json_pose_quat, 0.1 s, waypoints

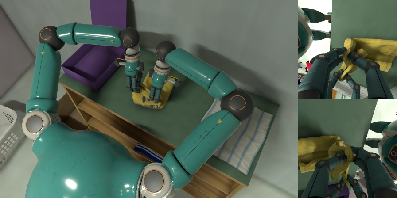R 420 -66 950, -23 8 -97, -97 -7 23, 0, tips 0 -6 143, 12 10 146, -12 7 145. L 425 29 960, -22 -12 -97, 97 7 -23, 0, tips 0 7 144, 12 -9 146, -12 -10 146. Base. Camera -59 -319 1758, 47 29 -83, 44 -90 -6
{"right": {"position": [0.420, -0.066, 0.950], "rotation": [0.051, 0.723, -0.679, -0.113], "gripper": 0.000, "thumb": [0.000, -0.006, 0.143], "index": [0.012, 0.010, 0.146], "middle": [-0.012, 0.007, 0.145]}, "left": {"position": [0.425, 0.029, 0.960], "rotation": [0.038, -0.672, -0.730, 0.120], "gripper": 0.000, "thumb": [0.000, 0.007, 0.144], "index": [0.012, -0.009, 0.146], "middle": [-0.012, -0.010, 0.146]}, "base": [0.000, 0.000, 0.000]}

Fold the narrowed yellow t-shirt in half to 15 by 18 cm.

{"right": {"position": [0.433, -0.069, 0.950], "rotation": [0.071, 0.720, -0.678, -0.130], "thumb": [0.000, 0.009, 0.135], "index": [0.012, -0.005, 0.139], "middle": [-0.012, -0.005, 0.139]}, "left": {"position": [0.442, 0.028, 0.960], "rotation": [0.033, -0.672, -0.730, 0.115], "thumb": [0.000, -0.003, 0.139], "index": [0.012, 0.000, 0.142], "middle": [-0.012, -0.001, 0.142]}}
